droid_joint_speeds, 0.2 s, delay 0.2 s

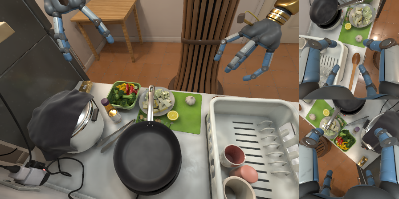R joints 71 85 -60 99 -87 108 -59, 647 -485 406, 16 14 -98, -3 -99 -15, 195, tips 0 -110 179, 109 0 179, 0 109 179, -109 0 179. L joints 58 68 -80 138 -112 80 -48, 573 79 255, 36 -46 -82, -58 -79 19, 115, tips 0 70 179, 64 0 179, 0 -64 179, -64 0 179. Torso joints 377. Camera 1065 -93 686, -54 -24 -81, -23 96 -13

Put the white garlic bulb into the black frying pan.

[0.00, 0.00, 0.00, 0.00, 0.00, 0.00, 0.00, 0.00, 0.000, 0.000, 0.000, 0.000, 0.000, 0.000, 0.000, 0.000, 0.000, 0.000, 0.000, 0.000, -0.09, -0.34, -0.23, 0.01, -0.49, -0.13, 0.42, 0.51, 0.000, -0.041, 0.004, 0.004, 0.000, 0.004, 0.000, -0.004, 0.004, -0.004, 0.000, 0.004, 0.000]
